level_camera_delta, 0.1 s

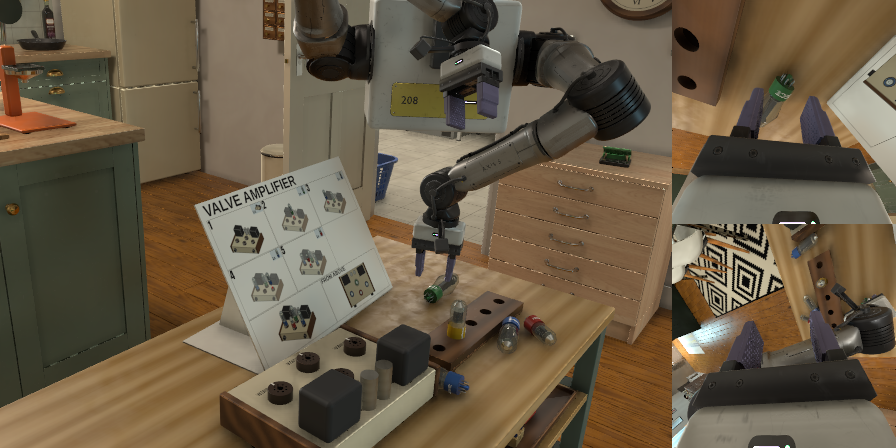R 232 193 1079, 1 85 -53, -57 44 70, 59. L 218 527 1193, -2 100 2, -96 -2 30, 47. Base. Camera 602, 1 34 94, 100 -4 0

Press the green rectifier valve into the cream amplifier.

R501500500 L500502503498532499500 B500500500
